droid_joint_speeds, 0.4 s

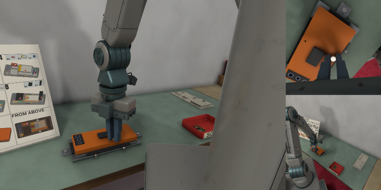R joints -78 24 -19 134 17 25 68, 233 311 42, 1 -1 -100, -39 -92 1, 11. Torso joints 481. Base. Camera -196 232 325, 94 1 -34, 3 -100 5

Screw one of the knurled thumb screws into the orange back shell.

[0.00, 0.00, 0.00, 0.00, 0.02, -0.01, 0.05, 0.81, 0.000, 0.000, 0.000, 0.000]
